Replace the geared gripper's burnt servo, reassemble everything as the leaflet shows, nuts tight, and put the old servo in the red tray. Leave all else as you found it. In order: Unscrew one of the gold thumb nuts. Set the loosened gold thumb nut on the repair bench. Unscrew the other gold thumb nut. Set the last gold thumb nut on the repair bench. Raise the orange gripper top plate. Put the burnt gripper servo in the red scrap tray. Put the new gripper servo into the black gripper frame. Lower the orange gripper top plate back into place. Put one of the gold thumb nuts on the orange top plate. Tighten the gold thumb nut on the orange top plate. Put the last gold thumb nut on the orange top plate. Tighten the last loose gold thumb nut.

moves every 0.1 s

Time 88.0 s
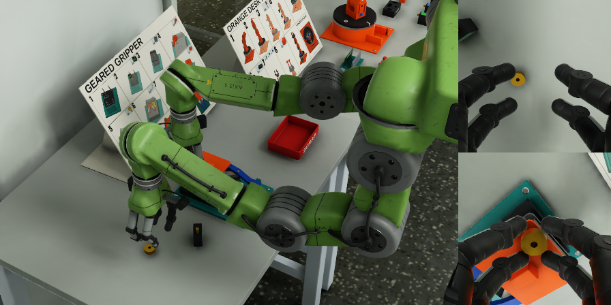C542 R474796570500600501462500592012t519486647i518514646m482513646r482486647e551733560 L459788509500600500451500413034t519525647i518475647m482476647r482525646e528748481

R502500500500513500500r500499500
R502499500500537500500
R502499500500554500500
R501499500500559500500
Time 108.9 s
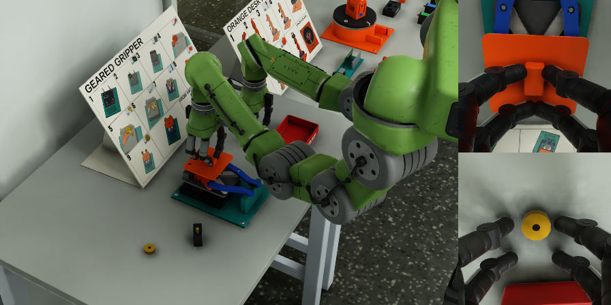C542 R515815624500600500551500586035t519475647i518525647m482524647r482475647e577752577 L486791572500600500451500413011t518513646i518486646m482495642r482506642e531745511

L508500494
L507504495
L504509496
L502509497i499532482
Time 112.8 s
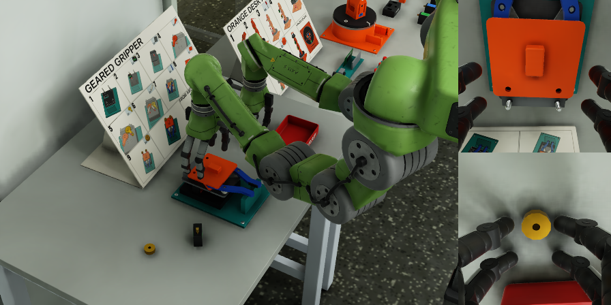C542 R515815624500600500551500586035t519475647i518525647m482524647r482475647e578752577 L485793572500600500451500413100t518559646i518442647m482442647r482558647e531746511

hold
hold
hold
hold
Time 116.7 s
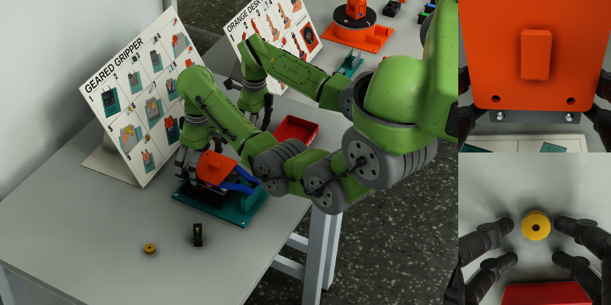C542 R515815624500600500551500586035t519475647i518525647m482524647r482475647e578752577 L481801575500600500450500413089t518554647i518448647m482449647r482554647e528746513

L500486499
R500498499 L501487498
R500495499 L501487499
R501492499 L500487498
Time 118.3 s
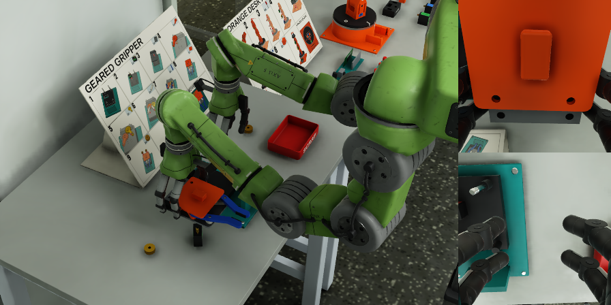C542 R497790588501600501550499587051t519466647i518533647m482534647r482466647e570744566 L473790535500600501450501413089t518554647i518448647m482449647r482554647e531751491

R477501452 L493500461
R478504453 L492499462
R478512455 L492499461
R480518460 L493499461
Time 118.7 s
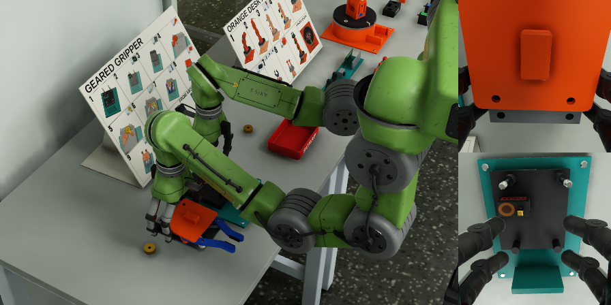C542 R487794567501600500550499587051t519466647i518533647m482534647r482466647e563744559 L469790518500600501450501413089t518554647i518448647m482449647r482554647e534752483

R488513477 L493500462
R497504493 L493499462
L493499462
L494499463
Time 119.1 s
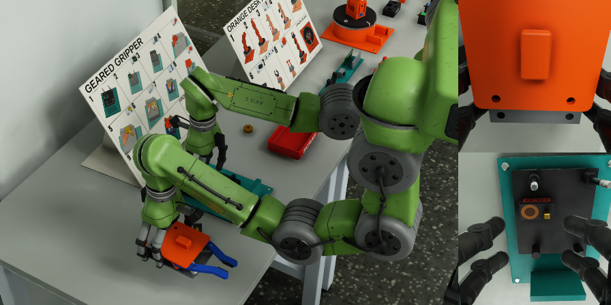C542 R485796563500600500550500587051t519466647i518533647m482534647r482466647e561745557 L466790501500600501450501413089t518554647i518448647m482449647r482554647e535752477

L493498463
L493499462
L492499462
L494499465
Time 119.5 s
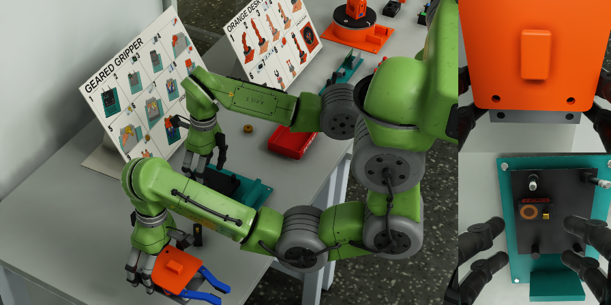C542 R485796564500600500550500587051t519466647i518533647m482534647r482466647e561745557 L463790485500600501450501413089t518554647i518448647m482449647r482554647e535751471

Re499501500 L497499478e500490494
Re499502500 Le501490498
hold
hold
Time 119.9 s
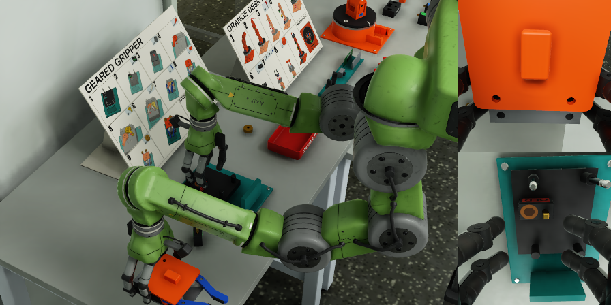C542 R485796564500600500550500587051t519466647i518533647m482534647r482466647e561745557 L462790481500600500450501413089t518554647i518448647m482449647r482554647e535749470

hold
hold
L501498501
R502499501 L502498502
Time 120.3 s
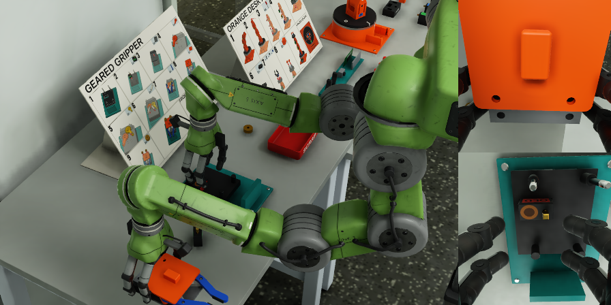C542 R485796564500600500550500587051t519466647i518533647m482534647r482466647e561745557 L462790481500600500450500413089t518554647i518448647m482449647r482554647e535749470

hold
hold
hold
R502508501
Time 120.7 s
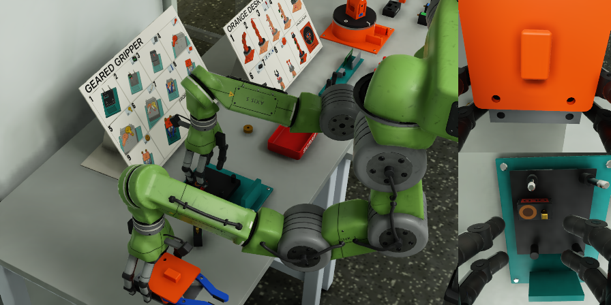C542 R485797564500600500550500587051t519466647i518533647m482534647r482466647e561745557 L462790482500600500450500413089t518554647i518448647m482449647r482554647e535749470

R502516501
R501518500
R501517500
R502516500
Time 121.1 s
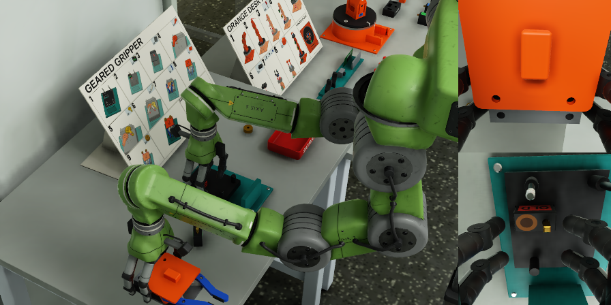C542 R485805564501600500550500587051t519466647i518533647m482534647r482466647e562748557 L462790482500600500450500413089t518554647i518448647m482449647r482554647e535749470

R502513501
R502507500
R502502500
hold
Rt500503500i500497500m500497500r500503500
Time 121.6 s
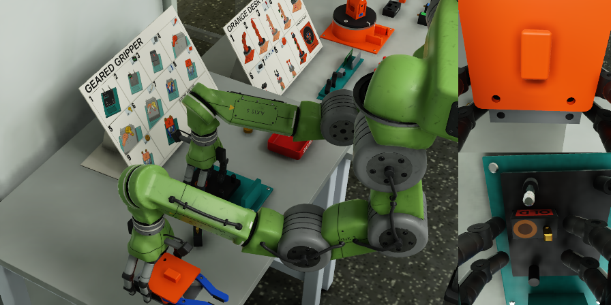C542 R485808564500600500550500587051t519466647i518533647m482534647r482466647e562749557 L462790482500600500450500413089t518554647i518448647m482449647r482554647e535749470

Rt500509500i500494500m500491500r500508500
Rt500506500m500490500r500511500
Rt500506500i500494500m500495500r500505500
Rt500504500i500494500m500496500r500505500
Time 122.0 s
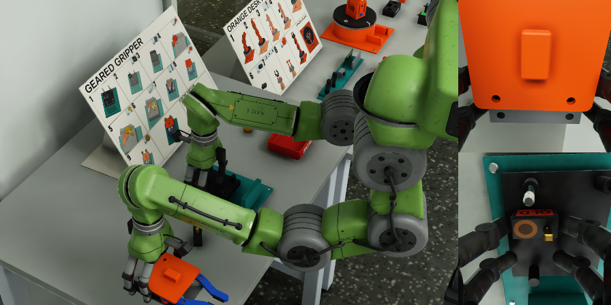C542 R485808564500600500550500587038t519474647i518528647m482525647r482475647e562749557 L462790482500600500450500413089t518554647i518448647m482449647r482554647e535749470

Rt500509498i500487497m500489497r500511497
Rt500524491i500467486m500468487r500531487
Rt500535482i500453472m500456473r500543474
Rt500529487i500460480m500472485r500527485
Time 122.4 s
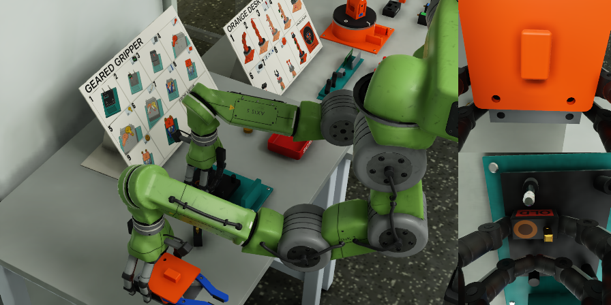C542 R485808564500600500550500587033t519476646i518525646m482505639r482495639e562749557 L462790482500600500450500413089t518554647i518448647m482449647r482554647e535749470

Rt500521491i500469487m500492496r500508497
Rt499514495i500479493m500501502r500499502
Rt499510497i500484495m500506503r500494503
Rt500508498i500489497m500509504r500491504
Rt500505499i500493498m500511504r500489504
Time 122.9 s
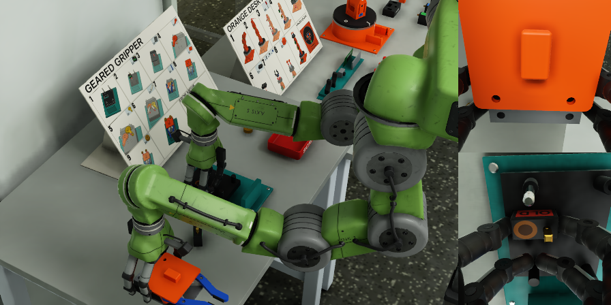C542 R485808564500600500550500587035t518475646i518526647m482509642r482490642e562749557 L462790482500600500450500413089t518554647i518448647m482449647r482554647e535749470

R501494501t500504499i500495499m500510503r500490503
R501490501
R501488500t500507498i500490498m500500499r500500499
R502484500t500511496i500484495m500492497r500508497
